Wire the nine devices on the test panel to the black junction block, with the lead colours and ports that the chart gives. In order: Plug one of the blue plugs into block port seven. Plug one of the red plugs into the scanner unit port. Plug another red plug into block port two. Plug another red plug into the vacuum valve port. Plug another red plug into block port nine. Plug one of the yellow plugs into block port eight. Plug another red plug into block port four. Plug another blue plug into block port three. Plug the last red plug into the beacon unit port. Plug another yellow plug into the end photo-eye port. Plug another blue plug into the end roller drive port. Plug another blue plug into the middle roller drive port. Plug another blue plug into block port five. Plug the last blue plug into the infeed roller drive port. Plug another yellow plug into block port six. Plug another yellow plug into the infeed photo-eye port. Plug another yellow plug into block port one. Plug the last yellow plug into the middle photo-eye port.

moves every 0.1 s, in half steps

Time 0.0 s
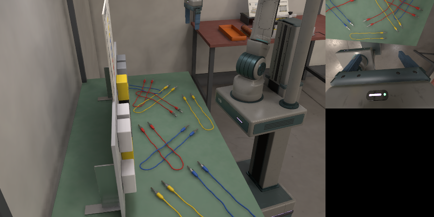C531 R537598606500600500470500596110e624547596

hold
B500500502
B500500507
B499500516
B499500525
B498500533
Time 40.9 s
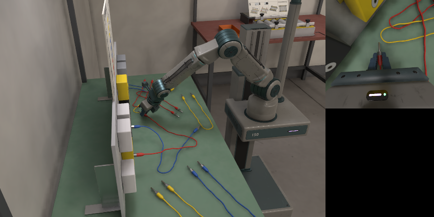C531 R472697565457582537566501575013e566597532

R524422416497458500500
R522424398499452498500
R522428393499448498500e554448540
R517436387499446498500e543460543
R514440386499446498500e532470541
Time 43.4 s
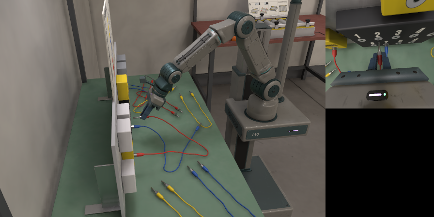C531 R475670513446584492487501599013e581582547

R499498498
R494498499
R489498498502500499500
R483498497
R478498496
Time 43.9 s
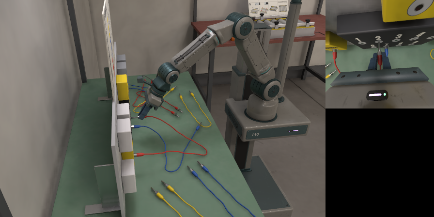C531 R472670513447584493487500599013e579583546

R475500496
R473500497
R470500497
R466500495
R468500496
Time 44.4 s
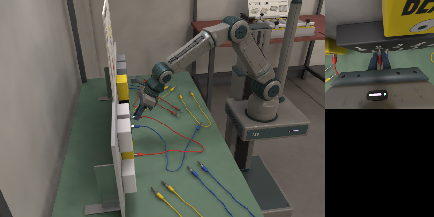C531 R467670512448585493487500599013e574586546

R465500496
R476500498
hold
hold
R493500500
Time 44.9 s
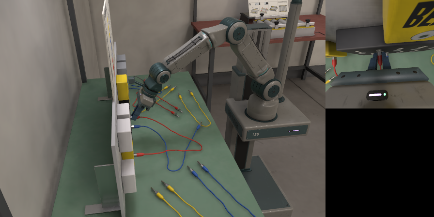C531 R465670512448585493487500599013e572588545

R501500502
R504500502
hold
hold
R506498501
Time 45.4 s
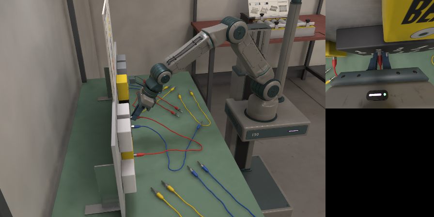C531 R465670512446584492486500599013e573587546

hold
hold
hold
hold
hold
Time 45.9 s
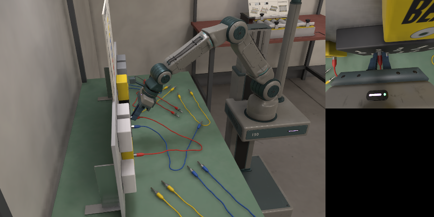C531 R465670512446584493487500599013e573587545

hold
hold
hold
hold
hold
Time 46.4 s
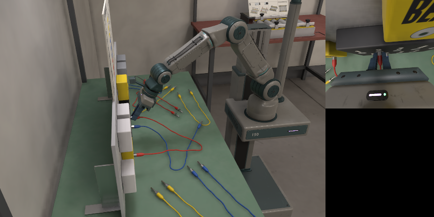C531 R465670512446584493487500599013e573587545

hold
hold
hold
hold
hold
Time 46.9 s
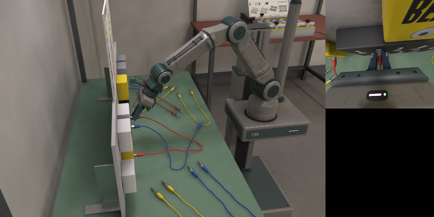C531 R465670512446584493487500599013e573587545

hold
hold
hold
hold
hold
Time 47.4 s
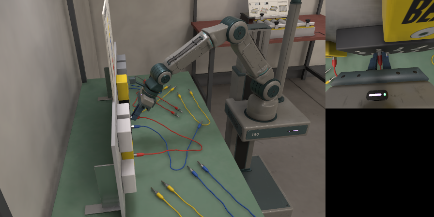C531 R465670512446584493487500599013e573587545

hold
hold
hold
hold
R501498502
hold
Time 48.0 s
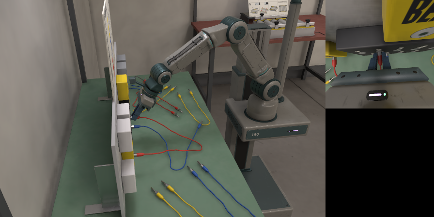C531 R465670512446584493487500599013e573587545

hold
hold
R502498499500500500519
hold
hold
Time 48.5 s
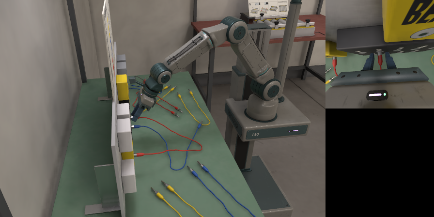C531 R465670512447584493486500599032e573587545

hold
R508494504500496500500
R527478510500486500500
R542464521500472500500
R548460539501456502500
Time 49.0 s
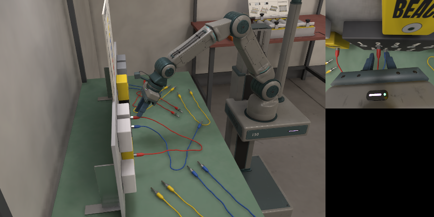C531 R471665515448584485472500596032e577583551

R549468554501444502500
R543482560500438500500e524482591
R537494562500438500500
R534508567500434500500
R538518576499430498500
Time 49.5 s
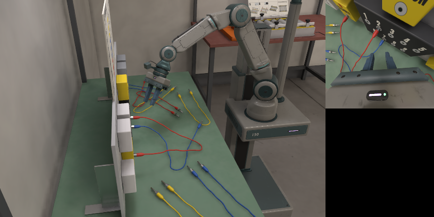C531 R482662531463584460425499566032e583579574

R540524582497426500500
R541530584497426500500
R544536584497426500500
R546542585496426498500e468550585
R548548586498426497500e466556579
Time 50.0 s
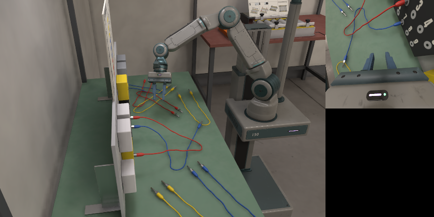C531 R494671553497582444400500506032e577587597

R550554590499426498500
R552560586499426498500
R554564582499428498500
R546560568500438497500
R536550546502452499500
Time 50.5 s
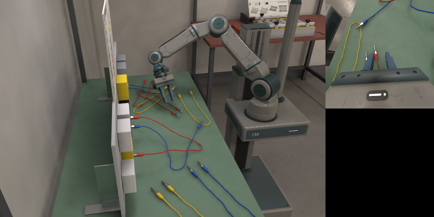C531 R507687573530582451415500447032e570601611

R522534524500470500500
hold
hold
R500500500502500499500
hold
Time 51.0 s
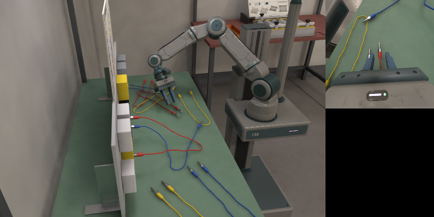C531 R509690575535582454420500440032e568604612

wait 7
R502500499
hold
hold
R500502497
R509516491500502500500
R514534485500506500500
R515550484
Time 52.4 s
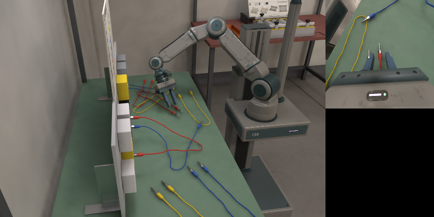C531 R511693573534582454419500441032e568604612

R512556486501504502500
R507546493
R503530498
R502520499
R499514498
